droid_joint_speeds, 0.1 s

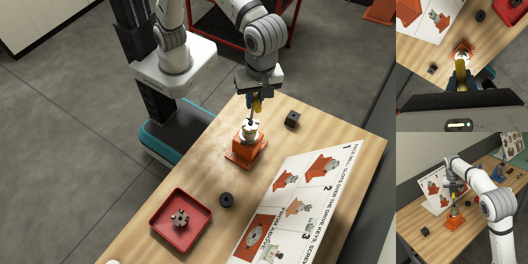R joints 22 19 85 0 77 -156, 556 -196 279, 0 0 -100, -71 -70 0, 17. Torso joints 416. Base. Camera 743 -632 864, -37 39 -84, 80 60 -8

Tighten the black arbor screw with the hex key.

[0.00, 0.01, -0.02, 0.00, 0.02, 1.04, 1.00, 0.000, 0.000, 0.000, 0.00]
